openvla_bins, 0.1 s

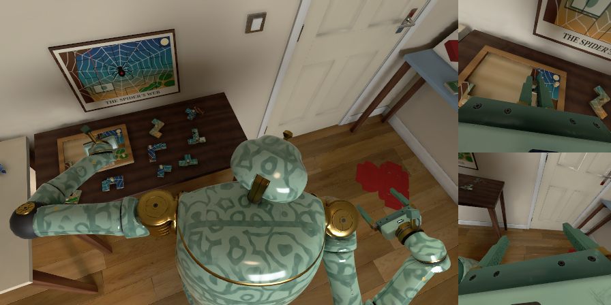R 488 160 876, -22 -55 81, 87 -48 -8, 110. L -524 -55 1081, -43 -31 85, 88 -36 32, 11. Base. Camera 1035, 9 -51 -85

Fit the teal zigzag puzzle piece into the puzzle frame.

128 128 128 128 128 128 255 110 134 122 129 128 127 0 128 128 128
